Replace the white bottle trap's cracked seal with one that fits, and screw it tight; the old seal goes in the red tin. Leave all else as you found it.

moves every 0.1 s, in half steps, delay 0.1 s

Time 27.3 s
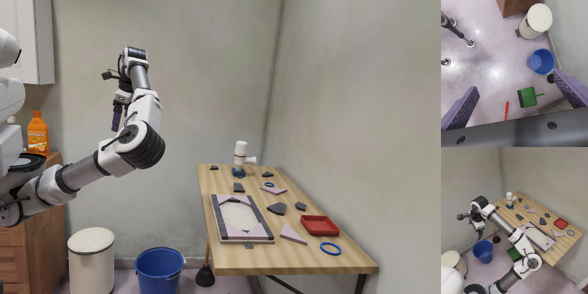C513 R415542493474593526504474597110e454537407

hold
R500496500
R500486500e500486500
R500474500e500472500
R500460500e500460500
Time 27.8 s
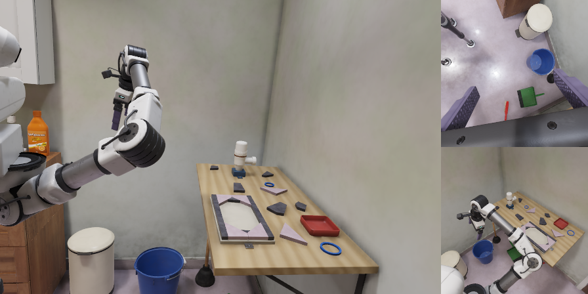C513 R415540493474593526504474597110e454536407

R500450500e499454502
R500446500e497450503
R500452500e498454501
R500458500e500458500
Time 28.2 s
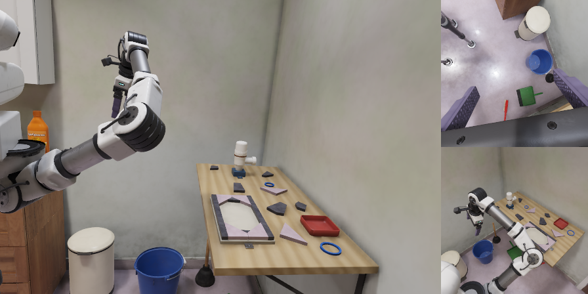C513 R415530493474593526504474597110e454527407

R500458500e500458500
R500460500e502460499
R500456500e500456500
R500456500e500456500
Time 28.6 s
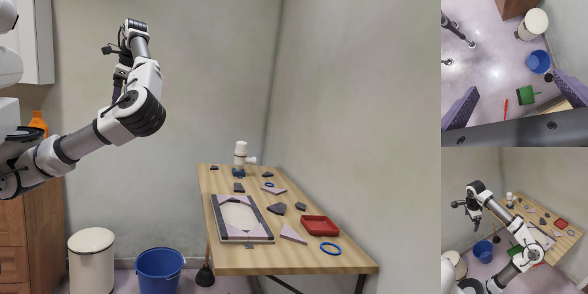C513 R415521493474593526504474597110e454518407

R500458500e500456500
R500458500e502458499
R500454500e500456500
R500456500e500456500
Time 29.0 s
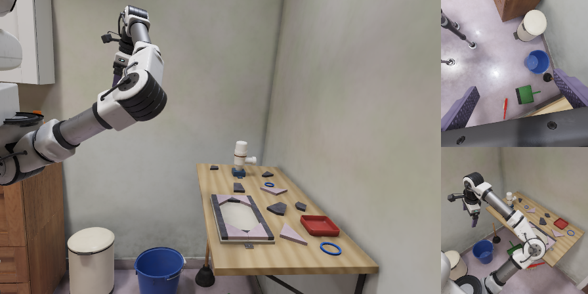C513 R415512493474593526504474597110e454509407

R500462500e501458498
R500472500e503464495
R500484500e503478497
R500494500
